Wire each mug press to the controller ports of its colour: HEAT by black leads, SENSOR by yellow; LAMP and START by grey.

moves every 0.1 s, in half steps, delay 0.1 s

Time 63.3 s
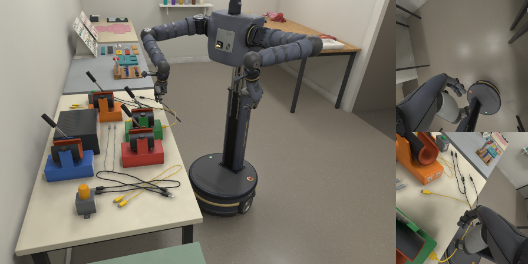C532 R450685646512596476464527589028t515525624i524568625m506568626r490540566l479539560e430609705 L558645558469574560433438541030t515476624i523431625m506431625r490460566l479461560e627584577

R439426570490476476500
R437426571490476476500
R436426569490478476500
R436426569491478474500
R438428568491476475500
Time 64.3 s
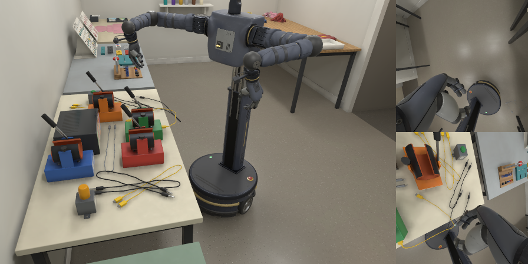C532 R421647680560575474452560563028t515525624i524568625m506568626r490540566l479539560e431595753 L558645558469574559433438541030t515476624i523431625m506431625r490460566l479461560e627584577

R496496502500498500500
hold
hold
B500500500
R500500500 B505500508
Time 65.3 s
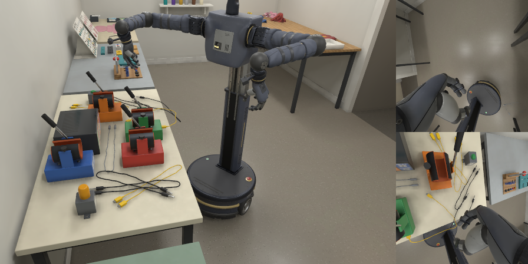C532 R417645664564574480447562557028t515525624i524568625m506568626r490540566l479539560e422595736 L565645553464574556430439536030t515476624i523431625m506431625r490460566l479461560e633584577

B537504580
B535504576
L502498504 B530504566
B524503551
R500498504 L500498504 B517502534
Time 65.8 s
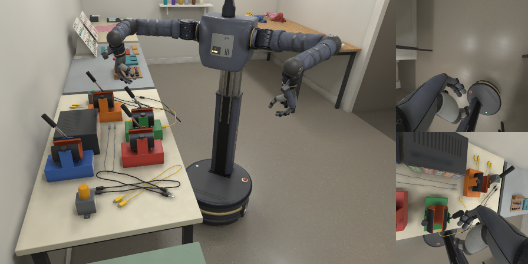C532 R421645612567574498433562542028t515525624i524568625m506568626r490540566l479539560e407595683 L593646543450574546423438516030t515476624i523431625m506431625r490460566l479461560e652585585

R499498507500500500500 B508502515
R498498510 L495496504 B502502500
B500502490
B500502483
B500502477
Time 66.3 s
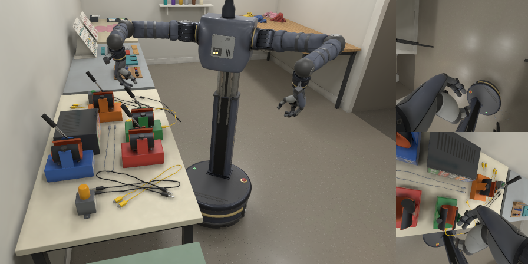C532 R423645602567574502431561538028t515525624i524568625m506568626r490540566l479539560e405595671 L599645542448574542422438512030t515476624i523431625m506431625r490460566l479461560e655585586

R499500498 L498502496 B500502471
R498500501 B500502466
B500502461
B500502456
B500502451
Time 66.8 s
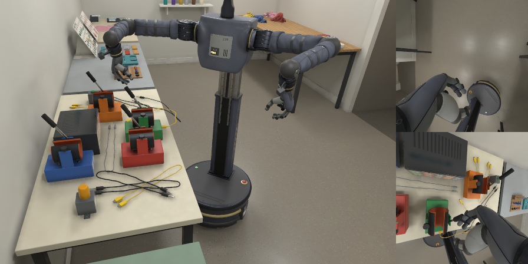C532 R416645616567574494436561546028t515525624i524568625m506568626r490540566l479539560e406595688 L583646536453574548424438520030t515476624i523431625m506431625r490460566l479461560e644584575

L497500499 B500502446
R500500500 B500502442
B500502437
B500502433
B500502429
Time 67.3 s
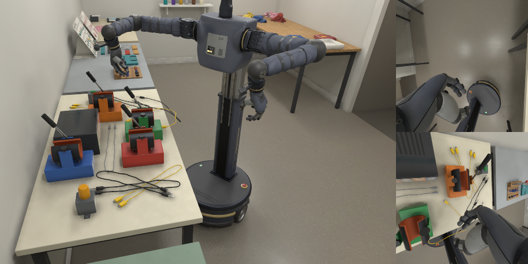C532 R406645645564574481447561558028t515525624i524568625m506568626r490540566l479539560e411595717 L553646532464574557430438536030t515476624i523431625m506431625r490460566l479461560e621584557

B501502426
R501500502 B501502423
B501502420
B501502418
B501502416
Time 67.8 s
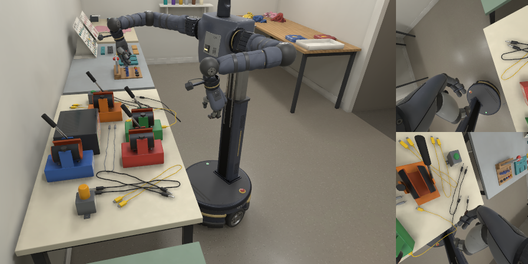C532 R403645686556574463465562571028t515525624i524568625m506568626r490540566l479539560e428595754 L513646536481574565443438554030t515476624i523431625m506431625r490460566l479461560e585584541

L499500503 B501502415
R501500502 B501502415
B501502415
B501502414
B502502415
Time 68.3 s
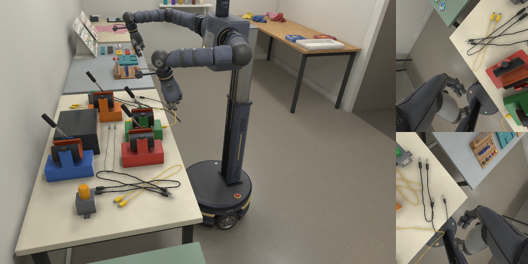C532 R414645731542574447489562578028t515525624i524568625m506568626r490540566l479539560e459595787 L471646554503574567462438569030t515476624i523431625m506431625r490460566l479461560e540584536

B502503416
B502503417
B501503419
L502498499 B501503421
B501503424
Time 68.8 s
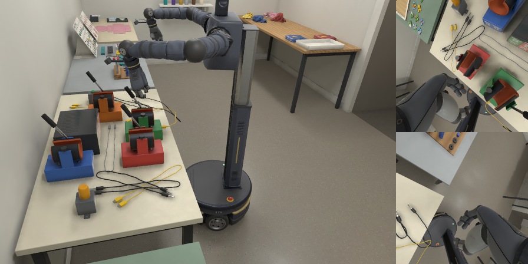C532 R437645770524574437514562578028t515525624i524568625m506568626r490540566l479539560e498595809 L437646584523574563486438577030t515476624i523431625m506431625r490460566l479461560e497584545

B501503428
B501503432
B501503436
B500503440
L501500497 B500503444
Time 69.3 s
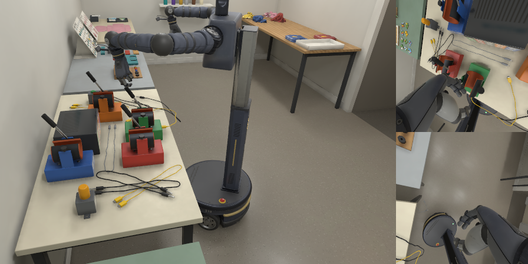C532 R466645795506574433534562571028t515525624i524568625m506568626r490540566l479539560e535595817 L416645617539574555507438578030t515476624i523431625m506431625r490460566l479461560e464584563

B500503450
R499498498 B500503455
B500503460
B500503466
B500503471
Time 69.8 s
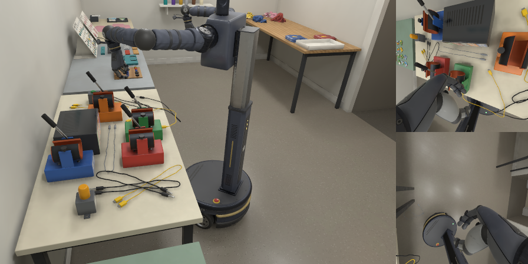C532 R489645808494574433546562564028t515525624i524568625m506568626r490540566l479539560e561595817 L408645642549574547521438576030t515476624i523431625m506431625r490460566l479461560e445584580

R499500498 L501500497 B500503477
B500503484
R497500499 L501500497 B500503490
hold
hold
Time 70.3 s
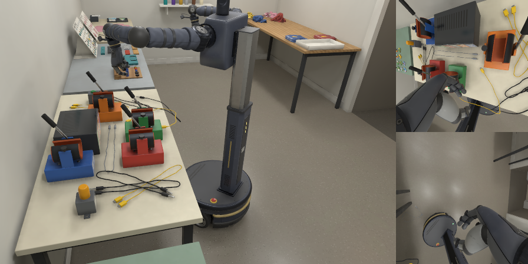C532 R499645813488574434551562560028t515525624i524568625m506568626r490540566l479539560e571595816 L406645652552574543527438574030t515476624i523431625m506431625r490460566l479461560e438585588

hold
hold
R502500499
hold
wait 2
L503516501496488506500 B500500500
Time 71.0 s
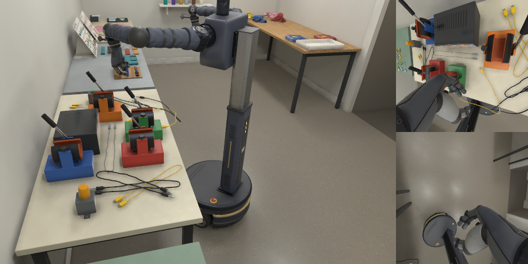C532 R499645812488574434551562560028t515525624i524568625m506568626r490540566l479539560e571595816 L405645652552574543527438574030t515476624i523431625m506431625r490460566l479461560e438585588

L505536502492476512500
L508558503487462516500
L509572505483452521500
L509582507477446523500
L508586509475444522500
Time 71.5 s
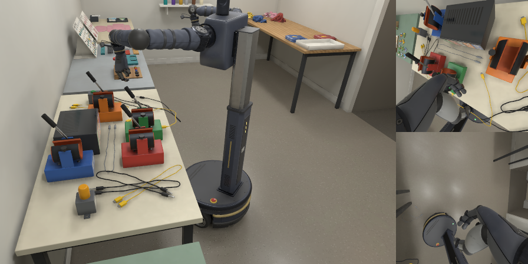C532 R499645812488574434551562560028t515525624i524568625m506568626r490540566l479539560e571595816 L406657653531583546513448585030t515476624i523431625m506431625r490460566l479461560e438587587

L509588511471442519500
L509588511470442517500
L507588512469442514500
L505588511470440511500
L506588513468440507500
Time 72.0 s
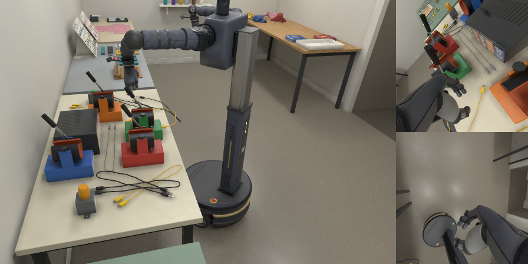C532 R499645812488574434551561560028t515525624i524568625m506568626r490540566l479539560e571595816 L407682655495596528472472592030t515476624i523431625m506431625r490460566l479461560e429592602

L506586513467442504500
L503582512468446501500
L503576512471452499500
L503558507480464498500
L502538506487476499500
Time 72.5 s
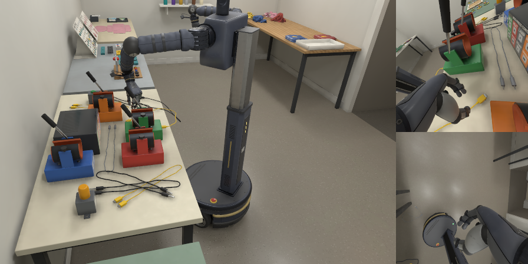C532 R499645813488574434551561560028t515525624i524568625m506568626r490540566l479539560e571595816 L408706658487599490427497569030t515476624i523431625m506431625r490460566l479461560e423610629

L501518502494486501500
hold
hold
hold
hold
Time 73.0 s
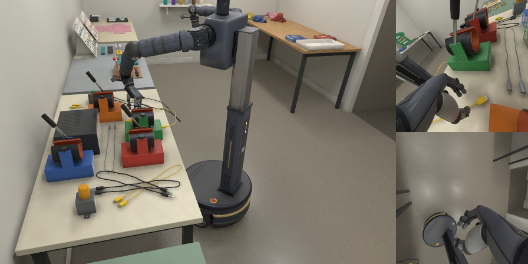C532 R499645812488574434551562560028t515525624i524568625m506568626r490540566l479539560e571595816 L408710658488598485421500562030t515476624i523431625m506431625r490460566l479461560e423612632

L491510489
L482522477
L478532470500498500500
L478536470500496500500
L482536479
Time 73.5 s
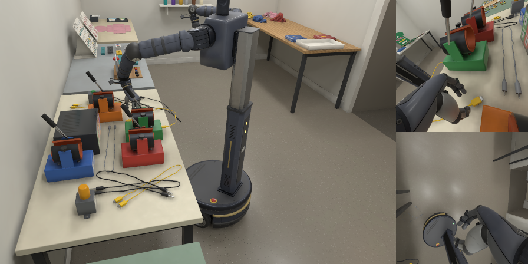C532 R499645812488574434551562560028t515525624i524568625m506568626r490540566l479539560e571595816 L405714654488598485421500561030t515476624i523431625m506431625r490460566l479461560e424615631

L491534489
L497528497
L500522500
L500518500
L499516498t500496500i500503500m500504500
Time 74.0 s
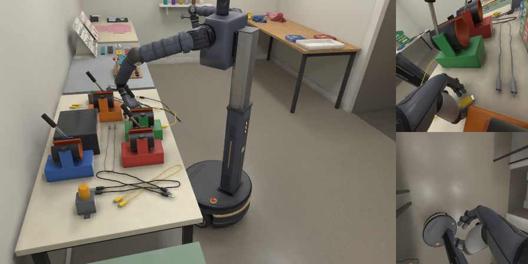C532 R499645812488574434551562560028t515525624i524568625m506568626r490540566l479539560e571595816 L403722651489598485420500561030t515476624i523431625m506431625r490460566l479461560e425621634

L500510500t500495500m500505500
L502506499t500495500i500503500m500505500
L500504500t500496500i500503500m500505500
Lt500496500i500503500m500504500
Lt500496500i500504500m500504500
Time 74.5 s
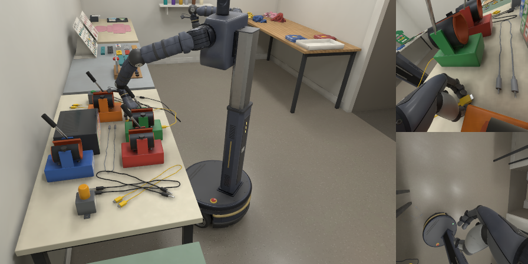C532 R499645812488574434551562560028t515525624i524568625m506568626r490540566l479539560e571595816 L403724651489598485420500561020t515470624i523435625m506436625r490460566l479461560e426623635

Lt500496500i500504500m500504500
Lt500501500m500499501
Lt500494499i500501500m500501500r500500499
Lt502482494i499506498m500506497r500500497l500500498
Lt503471489i498511496m499512495l501500497
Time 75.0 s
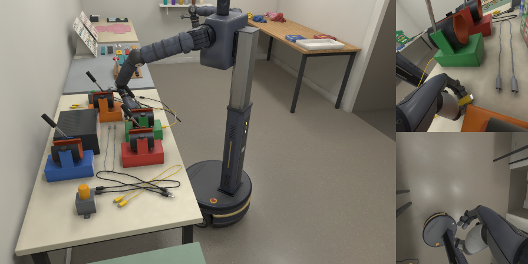C532 R499645812488574434551562560028t515525624i524568625m506568626r490540566l479539560e571595816 L403724651489598485420500561015t515468625i524438625m506438625r490460566l479461560e426623635

Lt503470487i498514495m499514494r500500497
Li498515494m499515493r500500497l501499497
L500498500r500500497
L502482499m499515494r500500497l500500498
L506460498500502500500t503474489i498513495m499513494r500500497l500500498
